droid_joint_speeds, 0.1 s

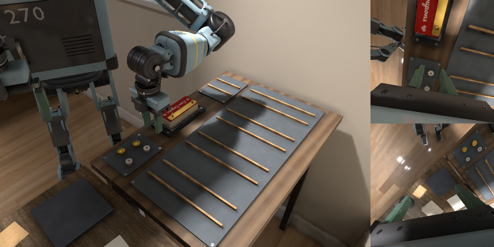R joints 98 27 -82 107 -94 96 -101, 425 -80 255, 0 0 -100, 0 100 0, 110. L joints 46 48 -57 125 52 -98 3, 327 220 76, 0 1 -100, 87 50 0, 38. Torso joints 487. Base. Camera 976 110 627, -73 24 -64, 32 95 -2

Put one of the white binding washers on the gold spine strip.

[0.00, 0.00, 0.00, 0.01, 0.00, 0.00, 0.01, 0.00, 0.03, -0.31, -0.14, -0.37, -0.19, 0.09, -0.05, 0.65, 0.000, 0.000, 0.000, 0.00]
